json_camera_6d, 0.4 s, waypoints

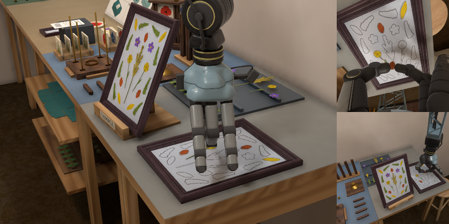R 86 57 1029, 4 90 44, 6 44 -90, 9, tips 0 -18 158, 30 118 163, 0 14 160, -30 120 161. Camera 560, -4 -90 -44
{"arm": {"position": [0.086, 0.057, 1.029], "rotation": [0.997, -0.063, 0.034, 0.058, 0.439, -0.897], "gripper": 0.009, "thumb": [0.000, -0.018, 0.158], "index": [0.030, 0.118, 0.163], "middle": [0.000, 0.014, 0.160], "ring": [-0.030, 0.120, 0.161]}}

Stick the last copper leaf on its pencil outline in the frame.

{"arm": {"position": [0.075, 0.105, 0.991], "rotation": [0.999, -0.040, -0.007, 0.011, 0.435, -0.901], "gripper": 0.007, "thumb": [0.000, -0.018, 0.158], "index": [0.030, 0.121, 0.160], "middle": [0.000, 0.014, 0.160], "ring": [-0.030, 0.122, 0.160]}}
